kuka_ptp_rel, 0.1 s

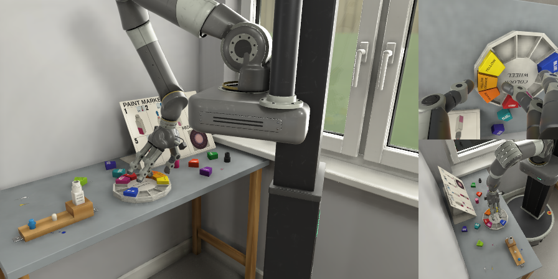R joints -6 58 -30 135 -47 -43 -8, 414 -128 54, 21 6 -98, 38 91 14, 54, tips 0 -40 176, 30 103 172, 0 37 178, -30 103 173. Torso joints 859. Camera -166 835 541, 35 -88 -31, -93 -37 1

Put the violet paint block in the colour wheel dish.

PTP_REL {A1 0.47, A2 -0.60, A3 -1.61, A4 0.92, A5 -1.73, A6 -0.18, A7 -1.14}
GRIP(57.2)
SET_index({index_x 0.0, index_y 5.5, index_z -4.1})
SET_ring({ring_x 0.0, ring_y 3.1, ring_z -2.3})
